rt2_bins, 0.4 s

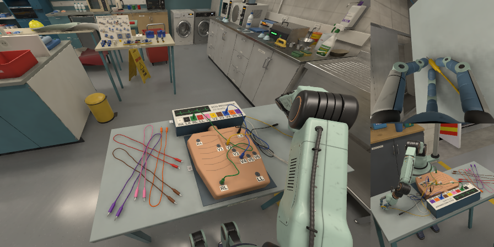R 339 -518 18, -49 -51 -71, 48 51 -71, 18, tips 0 -18 147, 15 8 146, -15 7 146. Base. Head -13 46. Camera 56 192 587, 68 -16 -72, -22 -97 0

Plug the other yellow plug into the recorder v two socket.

0 128 128 128 128 128 130 255 128 128 128 122 125 125 136 124 125 128 128 128 128 128
